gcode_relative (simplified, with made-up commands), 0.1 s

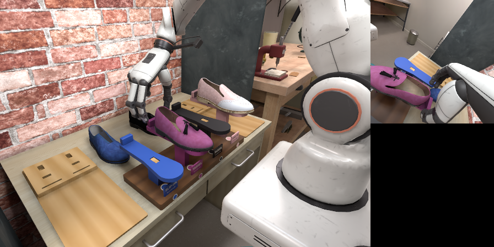R 551 38 185, -2 -3 -100, 0 100 -3, 80, tips 21 16 177, 34 117 178, 9 117 178, -14 57 94, -30 56 84. Base. Camera 28 453 495, 60 -64 -48, -73 -68 0

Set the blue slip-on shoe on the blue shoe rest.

G91 G1 X21.7 Y11.5 Z-7.4 A0.1 B-0.2 C-0.2 S79.6
